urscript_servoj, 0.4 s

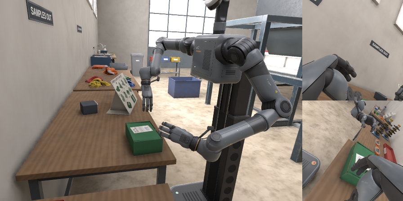R joints 60 83 -92 134 77 -34 -21, 390 -164 160, -1 -14 -99, 12 98 -14, 83, tips 17 -3 124, 28 96 125, 6 97 125, -17 97 121. L joints -31 27 5 105 142 -53 -54, 383 202 176, 26 -95 -16, -86 -16 -48, 36, tips 17 -21 124, 26 -73 125, 6 -73 124, -15 -73 121. Torso joints 791. Base. Camera 675 972 563, -25 -92 -30, -97 25 4
servoj([1.0483, 1.4523, -1.6065, 2.3440, 1.3513, -0.5930, -0.3697]) # right
rq_move(35) # right
set_thumb([0.017, -0.003, 0.124]) # right
set_index([0.028, 0.096, 0.125]) # right
set_middle([0.006, 0.097, 0.125]) # right
set_ring([-0.017, 0.097, 0.121]) # right
servoj([-0.5399, 0.4776, 0.0808, 1.8396, 2.4755, -0.9298, -0.9395]) # left
rq_move(160) # left
set_thumb([0.017, -0.021, 0.124]) # left
set_index([0.026, -0.073, 0.125]) # left
set_middle([0.006, -0.073, 0.124]) # left
set_ring([-0.015, -0.073, 0.121]) # left
set_torso([0.791])
set_base([0.000, 0.000, 0.0000])

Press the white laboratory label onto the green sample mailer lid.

halt
